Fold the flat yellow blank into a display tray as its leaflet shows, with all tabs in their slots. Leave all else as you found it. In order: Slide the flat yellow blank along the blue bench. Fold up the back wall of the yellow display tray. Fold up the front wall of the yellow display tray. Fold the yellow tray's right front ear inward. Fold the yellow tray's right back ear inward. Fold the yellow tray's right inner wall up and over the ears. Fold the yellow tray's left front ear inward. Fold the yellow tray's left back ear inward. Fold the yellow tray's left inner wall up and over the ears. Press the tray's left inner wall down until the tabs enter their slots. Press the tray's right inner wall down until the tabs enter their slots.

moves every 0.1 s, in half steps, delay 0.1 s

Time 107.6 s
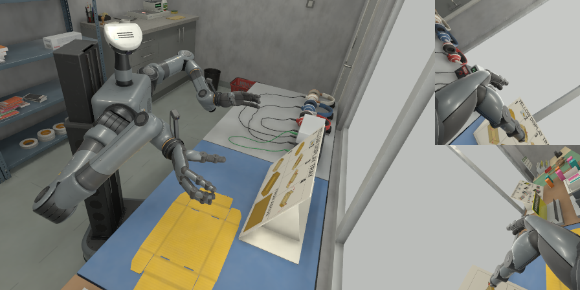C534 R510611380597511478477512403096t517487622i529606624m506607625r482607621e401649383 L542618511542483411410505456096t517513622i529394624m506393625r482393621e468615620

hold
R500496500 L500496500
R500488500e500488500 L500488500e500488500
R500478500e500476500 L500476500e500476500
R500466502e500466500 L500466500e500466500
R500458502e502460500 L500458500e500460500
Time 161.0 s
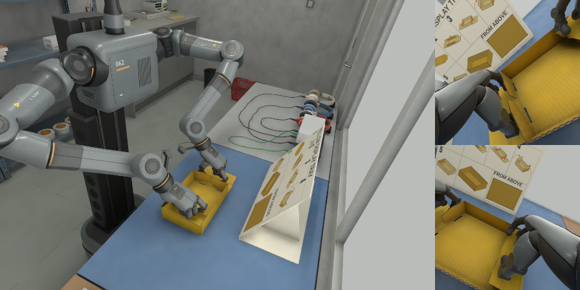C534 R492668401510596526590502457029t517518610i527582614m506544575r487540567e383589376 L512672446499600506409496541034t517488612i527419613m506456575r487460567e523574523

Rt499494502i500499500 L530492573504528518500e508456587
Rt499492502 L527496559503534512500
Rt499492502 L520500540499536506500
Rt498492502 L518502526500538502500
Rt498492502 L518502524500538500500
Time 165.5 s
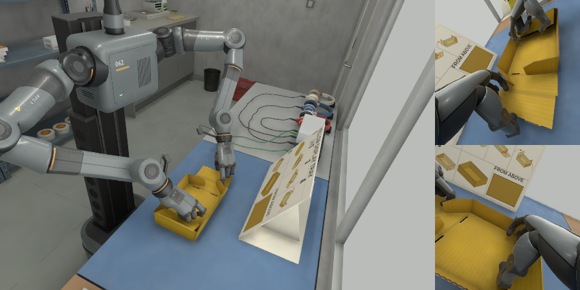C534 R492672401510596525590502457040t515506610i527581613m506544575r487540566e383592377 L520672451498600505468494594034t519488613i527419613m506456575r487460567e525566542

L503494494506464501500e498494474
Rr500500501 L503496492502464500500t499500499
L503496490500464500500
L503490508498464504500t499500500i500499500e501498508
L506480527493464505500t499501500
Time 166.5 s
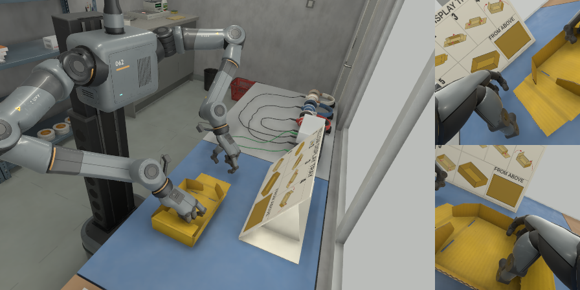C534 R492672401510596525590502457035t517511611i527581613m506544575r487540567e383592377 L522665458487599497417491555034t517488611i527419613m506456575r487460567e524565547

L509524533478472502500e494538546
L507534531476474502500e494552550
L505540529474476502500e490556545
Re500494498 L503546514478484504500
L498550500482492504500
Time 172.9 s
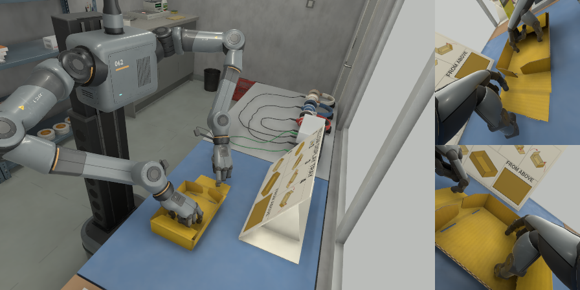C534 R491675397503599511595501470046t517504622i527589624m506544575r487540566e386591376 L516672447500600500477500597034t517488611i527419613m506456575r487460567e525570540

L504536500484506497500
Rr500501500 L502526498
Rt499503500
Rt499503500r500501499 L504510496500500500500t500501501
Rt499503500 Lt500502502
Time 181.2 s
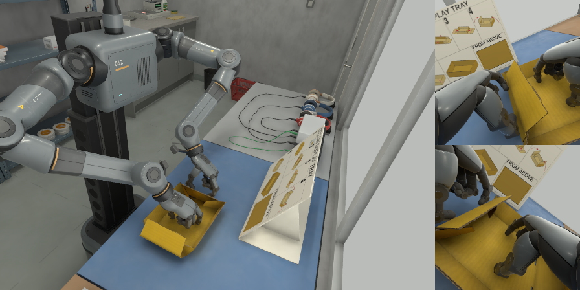C534 R490675396502599511596502470045t517504623i527588624m506544575r487541567e386590376 L502669424488596473408499538035t517489612i527419613m506456575r487460567e521582518

R498534502507502495500 L506496503502498500500
R496534498517504493500i500501500 L511484511506494499500
R497534494525504494500 L513472513508492499500
R495534491527504494500t506509501 L509464509510494497500
R495534490527504494500t506509501e491516505 L504462496510498497500e497462486
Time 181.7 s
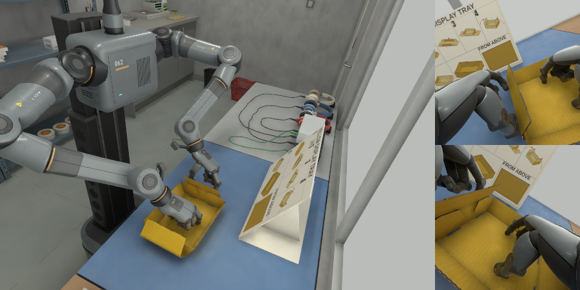C534 R490675396504597523596503471045t518504623i527588624m506544575r487541567e385589376 L503665427490597477406499534035t517489612i527418613m506456575r487460567e522579519

R495532491527504494500e502502500 L496466482510500499500
R497532492520506496500t503509501i500501500e502504500 L491480471506500499500
Rt500507500e500514502 L487500465
Rt498506500 L489514467502500500500
Rt496504500 L492524473
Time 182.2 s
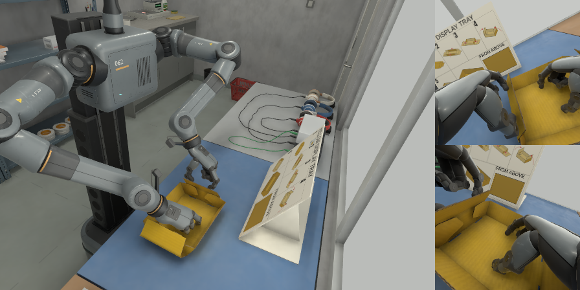C534 R490676395509592538595503470040t524509623i527588624m506544575r487541567e386585375 L501659422492598482406499534035t517489612i527418613m506456575r487460567e520574513

Rt495503500i500502500 L496526480t501500499
R496528496t494502500 L497528486
Rt493501500 L501524492
Rt491501500
Rt490500500
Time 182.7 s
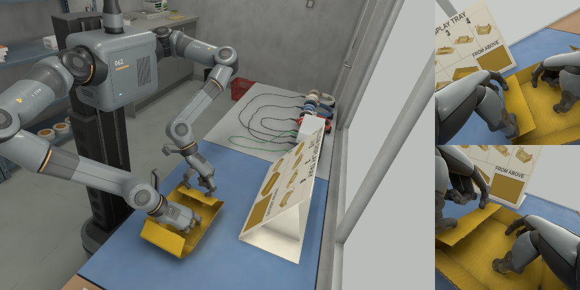C534 R490676395509592538595503470040t524510623i527588624m506544575r487541567e386585375 L499663419492598482406499534035t518489611i527419613m506456575r487460567e518578509

Rt489500500 Lt499500501i500501500
R496528496500500502500t488500499
Rt487499499i500502500
Rt486499499
R494514495496500498500t486499499i500502500 Lt498500501
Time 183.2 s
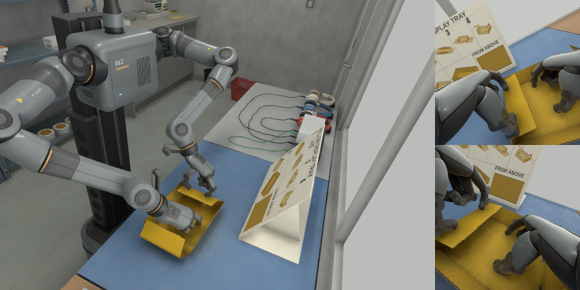C534 R490676395509592539595504469041t521509622i527589623m506544575r487541567e386585375 L499663419492598482406498534034t518488611i527419613m506456575r487460567e518578509

R496492498493502491500
R496462496489504483500t488499499i500499500
R498436500490504477500 Li500499500
R496420498488506473500t505496500
R491418487487506469500t508495501
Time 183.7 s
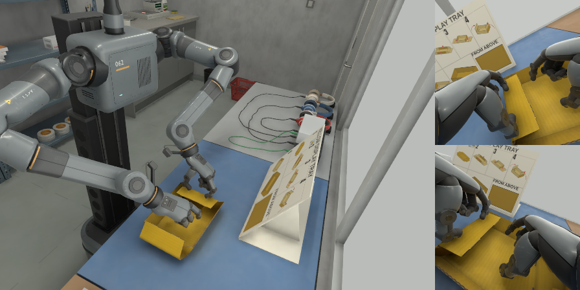C534 R490666395520592532594491467042t507508621i527589624m506544575r487541567e377587377 L499664418492598482406498534034t517488612i527419613m506456575r487460567e518578509

R484428472487504467500t508496501
R476446456491504465500
R467464441493506465500t502499500
R458478426495510465500
R453486417497510464500
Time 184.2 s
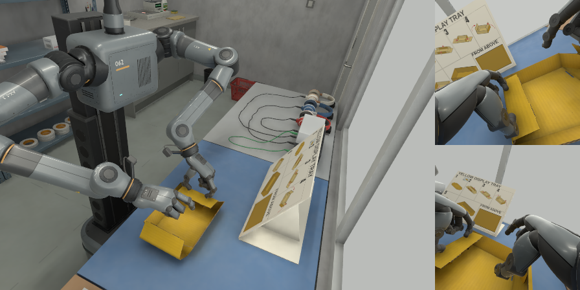C534 R485651384549584522585460464046t516504622i527589624m506544575r487541567e357594387 L499664418492598482406498534034t517488612i527419613m506456575r487460567e518578509

R453490415497510464500
R457490422499508466500 Lt500501501
R464492434499508470500e493568558
R474496455498506480500e500550540
R488500479499502490500
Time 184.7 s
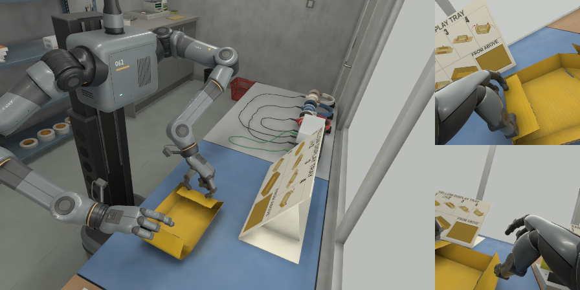C534 R475647365573567516566437460046t517504622i527589624m506544575r487541567e347615405 L499664418492598482406498534034t517488612i527419613m506456575r487460567e518578509

hold
R502500500
hold
hold
hold
Rt513506501i501508499m500500505r500499501 Lt499501500
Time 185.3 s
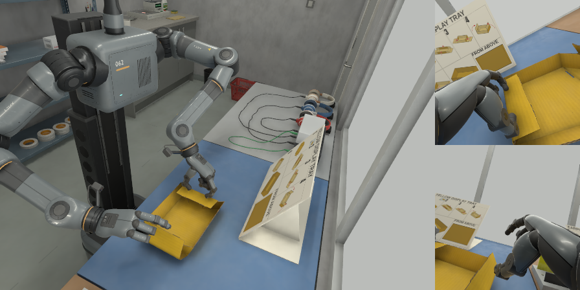C534 R474647364575565516565435460046t517504622i527589624m506544575r487541567e348618408 L499664418492598482406498534034t517488612i527419613m506456575r487460567e518578509

Rt542530496i502519496m500508528r500500515
Rt556556481i504538487m500548550r499519543
Rt543575463i504541479m500592534r495568549
Rt503576454i503530482m500596504r492596521
Rt486550468i502515488m500564481r492581494
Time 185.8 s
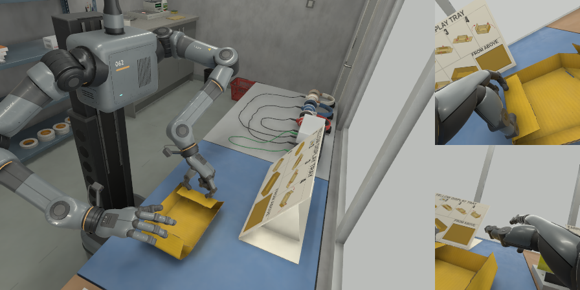C534 R474647364575565516565435460037t579564599i532630609m506606627r485576619e348618408 L499664418492598482406498534035t517489612i527419613m506456575r487460567e518578509

Rt485522486i501506494m500523484
Rt493503500i499494505m500499500r499511492
Rt496488509i496465523m500465516r502483509
Rt489474513i493431527m500417505r506438513
Rt477461509i492424517m500408472r508408483
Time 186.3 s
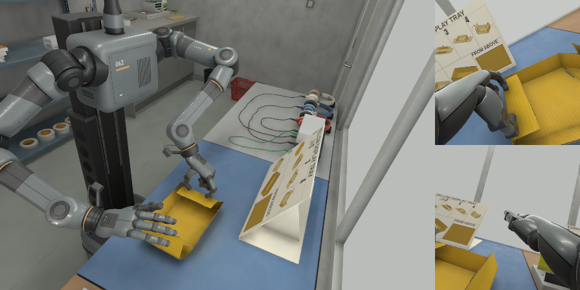C534 R474647364575565516565435460013t561595581i531621616m506627619r480628610e348618408 L499664418492598482406498534035t517489612i527419613m506456575r487460567e518578509

Rt465455497i494439502m500434453r506424453
Rt473468494m500475464r503461455
Rt483481494i499488497m500495487r500492476 Lt498501501
Rt490493494i500501501m500499494r500499493
R500502500t490496494i500505502r500500495
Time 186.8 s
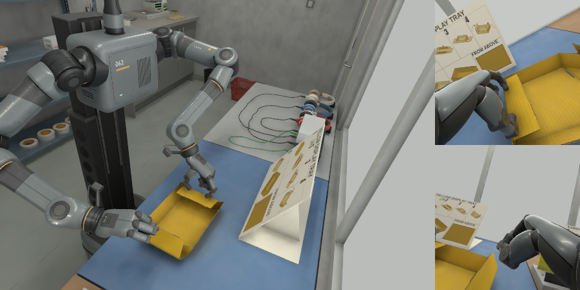C534 R474647364575565516565435460000t535548586i523540621m506544580r487540572e348618408 L499664418492598482406498534035t517489612i527419613m506456575r487460567e518578509

R500520500t491497494i501509504r500501496
R500542498t491496496i501509504
R500554500t491496494i501511505
R502552502500502500500t491496496i501511504
R505544509t492496495i501512505
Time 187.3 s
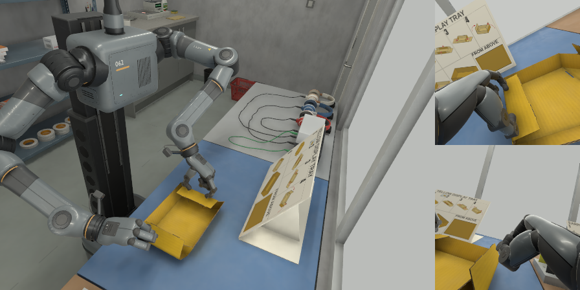C534 R474656364575565516565435460000t534545585i523537619m506544575r487540567e350622409 L499664418492598482406498534035t517489612i527419613m506456575r487460567e518578509

R509532515t492496496 Lt499501500
R512516523i501513505
R514504525498500502500i501514506
R514498525496500504500t493496496
R514496527491500505500t493495495i501515506
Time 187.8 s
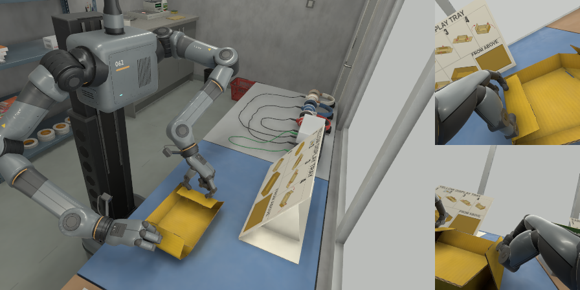C534 R477661369574565515565435460000t535544585i523536619m506544575r487540567e352627413 L499664418492598482406498534035t517489611i527419613m506456575r487460567e518578509

R512498525487500507500 Lt500501501
R510500521483500509500i501517507
R507502513487500507500t497498497
R504502504494500503500t498500498
Ri500499500
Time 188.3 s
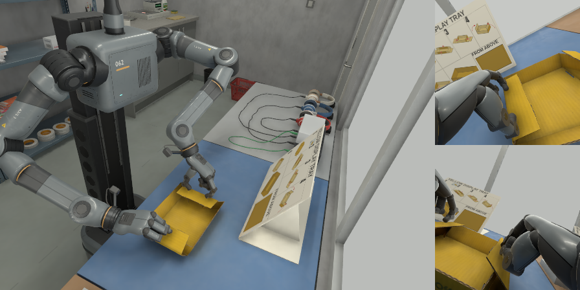C534 R480661374570571507569435467000t528541582i524552625m506544575r487540567e351627414 L499664418492598482406498534035t517489612i527419613m506456575r487460567e518578509

Rt498501498i500497499
Rt498501498
R502506504498500502500t498502498i500497499
R505512509494500503500i500498499
R505516509489502507500i500498499 Lt499500500
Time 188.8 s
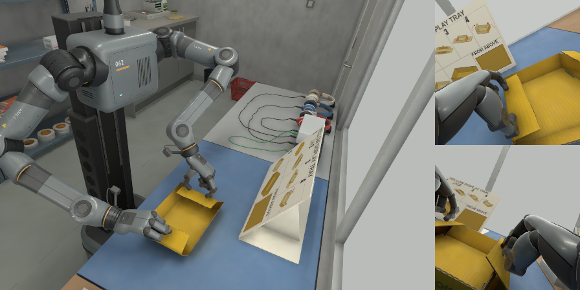C534 R480661374570571506569435468000t525542581i524550625m506544575r487540567e351627414 L499664418492598482406498534035t517489612i527419613m506456575r487460567e518578509

R503520506489502507500i500497499
R502526504489500507500t500501499
R502532502491500507500t499502499i500496499 Lt498501501
Ri499494498
Rt499501500i499492497
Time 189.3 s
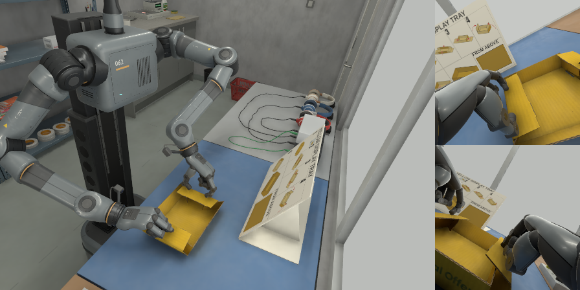C534 R480663376568574500571435474000t524544581i524552625m506544575r487540567e352628416 L499664419492598482406498533034t517488612i527419613m506456575r487460567e518578509

R503520494500502504500
Ri499491497 Lt499502500
Ri499489496
Ri499488496
hold
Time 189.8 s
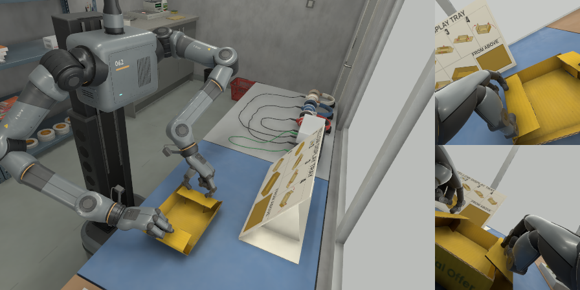C534 R481663376567574499571435474000t523544581i524551625m506544575r487540567e352629416 L499664419492598482406498533034t517488612i527419613m506456575r487460567e518578509

Ri499488495 L504502500504500498500
L509494507512500495500
Ri499488495 L513488513519498494500t500501500
L514486519521500494500e497470492
R498524496 L513492517517500493500t501500500e497476494
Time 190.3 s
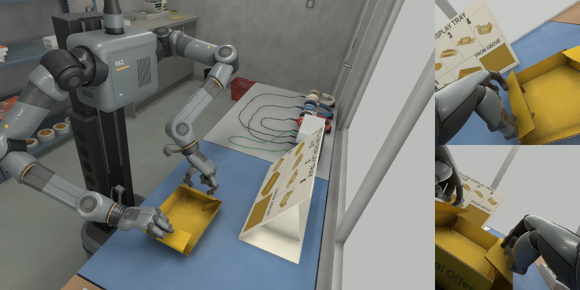C534 R481663376568574499571435474000t523544581i524550625m506544575r487540567e352629416 L501662422495600491405498533036t516490612i527419613m506456575r487460567e517576508

R498524496i499488495 L509496509t501499500e498488498
R498522498i499488495
R498526498 Li500501500
R498528496i499487494
R498528496i499485494
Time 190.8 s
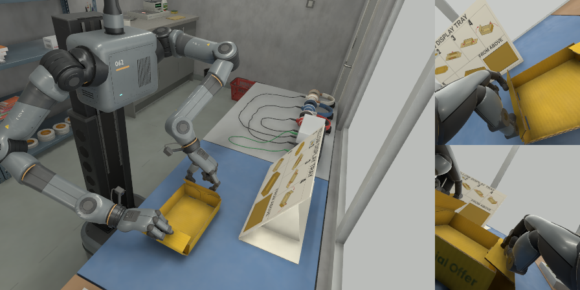C534 R481664376568574499571434474000t523544581i524550625m506544575r487540567e352629416 L502661424498600497405499533035t517489612i527419613m506456575r487460567e517573507

hold
Ri499486494
Ri499484493
Ri499483493
Ri499483492
Ri499482492 L501502494
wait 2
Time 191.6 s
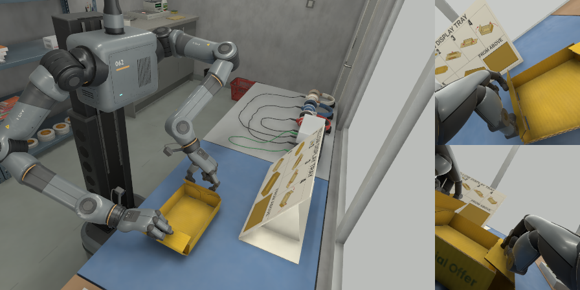C534 R481664376568573499571434474000t523544581i524549624m506544575r487540567e352630416 L502661424498600496405499533034t517489612i527419613m506456575r487460567e517573507

hold
R498532498 L494508481504500500500
Ri499483492 L487514467508500499500
R496534496 L485524463i500499500
Ri499482491 L489534469
L496540482
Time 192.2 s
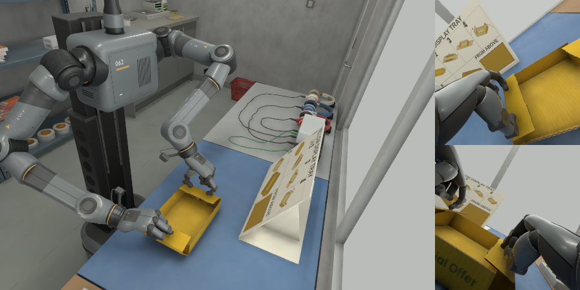C534 R481664376568573499571434474000t523544581i524549624m506544575r487540567e352630416 L500663419498600500405499532034t517489612i527420613m506456575r487460567e514575501

Ri498480490 L501540494e491516489
L504528498i500499501e496508496
hold
Ri498479490
hold
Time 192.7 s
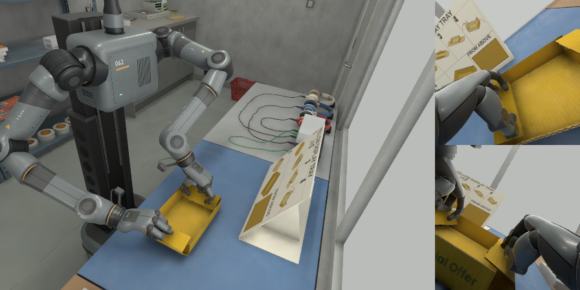C534 R481664376568573499571434474000t523544581i524550625m506544575r487540567e352630417 L499670418498600500405499533035t517489612i527418613m506456575r487460567e511579499

Ri498478489
L502502498506500499500t499504506i500495507
L504498498517502493500t500506510i501491512
Ri498478489 L506494499525502490500i501491511
L506494501529502489500
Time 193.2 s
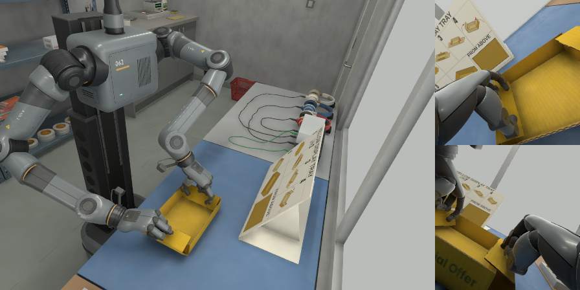C534 R481664376568573499571434474000t523544581i524548624m506544575r487540567e353630416 L499669418501600505406499533040t517492617i527414620m506456575r487460567e510579497

L507500507529502489500i500499502
L511508511527500488500t500502501
L513512513523500490500i500501500
L511510509514498495500i500502499
L508510505t500492500i500503500m500500499r500500499
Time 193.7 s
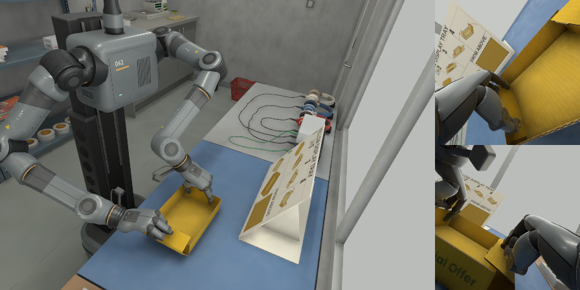C534 R481664376568573499571434474000t523544581i524548624m506544575r487540567e352630416 L501669421511595528406500535046t518495622i528409626m506456575r487460567e504578490

R498534498 L507514507t500477498i499519500m500500497r500500497
L507520507t501467495i498531497e500504502
L507526507t500476496i498526497m500500497r500500497e498508500
L507528507t498490499i499514498m500500497r500500497e498512500
Ri498478488 L507534509t498505501i501494501m500500497r500500497e500516502
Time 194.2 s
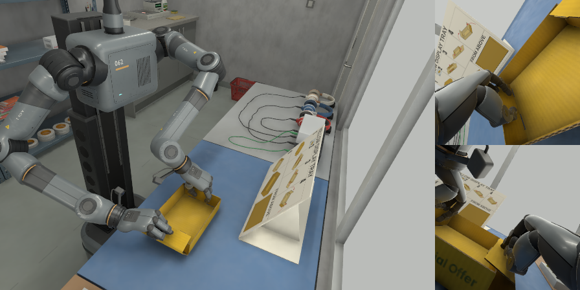C534 R481664376568573499571434474000t523544581i524548624m506544575r487540567e353630417 L502670421513595529406502535009t521471620i525434624m506456572r487460564e503579489

L505538509t496529502i502475500m500500503r500500504e500516502
Lt495533501m500500503
Ri498477487 L503534510t495535499i502483499m500499505
Ri498476487 Lt496524496m500500505
Ri498475486 Lt497514497i500498500m500499505
